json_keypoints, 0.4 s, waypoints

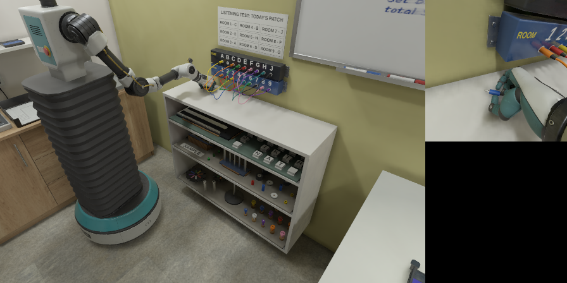R 599 -376 857, 38 25 -89, 64 -77 6, 7, tips 18 32 106, 18 63 108, 6 43 74, -10 40 66, -21 39 60. Base. Camera -637 -1296 1549, 66 48 -58, 57 -82 -3
{"arm": {"points": [554.2, -405.8, 963.8, 591.0, -365.9, 855.9, 608.0, -386.2, 857.5], "thumb": [18.0, 31.6, 105.6], "index": [18.1, 62.8, 108.1], "middle": [5.9, 43.3, 74.2], "ring": [-10.1, 40.0, 65.9], "little": [-21.5, 38.9, 59.6]}, "base": [0.0, 0.0, 0.000]}

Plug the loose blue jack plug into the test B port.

{"arm": {"points": [554.3, -405.9, 961.7, 592.8, -368.4, 853.9, 605.9, -384.1, 855.1], "thumb": [17.0, 35.6, 106.6], "index": [18.1, 56.8, 108.2], "middle": [5.6, 43.5, 73.8], "ring": [-9.7, 40.0, 65.9], "little": [-21.6, 39.2, 59.1]}, "base": [0.2, -0.1, 0.000]}
